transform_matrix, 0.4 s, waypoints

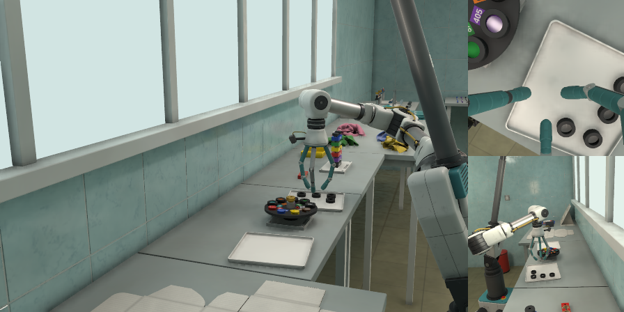R 539 -254 894, 1 0 -100, 20 -98 0, 43, tips 0 -28 200, 24 14 200, -24 14 200. Base. Camera -80 1295 1361, 51 -84 -21, -86 -51 -2
matrix: 0.979 0.204 0.006 0.539 0.204 -0.979 0.003 -0.254 0.006 -0.002 -1.000 0.894; gripper: 0.043; thumb: 0.000 -0.028 0.200; index: 0.024 0.014 0.200; middle: -0.024 0.014 0.200
base: 0.000 0.000 0.000

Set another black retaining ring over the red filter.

matrix: 0.969 0.246 -0.001 0.510 0.246 -0.969 -0.002 -0.325 -0.002 0.002 -1.000 0.861
